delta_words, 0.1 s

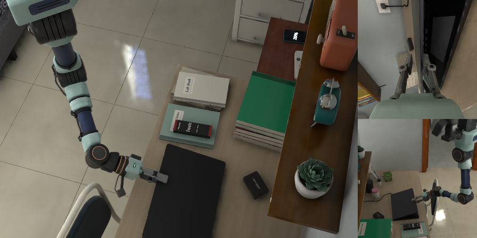R -82 1597 688, 90 37 -21, -36 93 9, 24. Base. Camera 2418, -1 86 50, 100 1 0

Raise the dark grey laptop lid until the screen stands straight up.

R right 2 up 6 near 1 tipleft 1 close 23 B500500500
